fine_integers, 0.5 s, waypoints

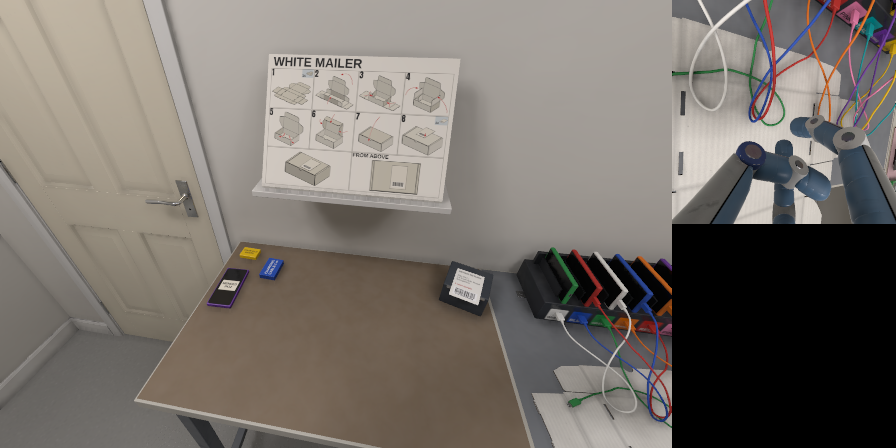R 391 -461 110, 44 -39 -81, -30 -91 28, 24, tips 0 29 102, 14 8 146, -13 8 146. Base. Camera 26 165 719, 79 13 -60, 17 -99 0
39079,-46050,11028,26772,-3134,7104,2387,0,2878,10221,1351,760,14625,-1346,774,14635,0,0,0

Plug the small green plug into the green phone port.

38276,-38067,11120,32349,408,5957,2381,0,2867,10228,1330,827,14632,-1336,774,14638,12,-1,6
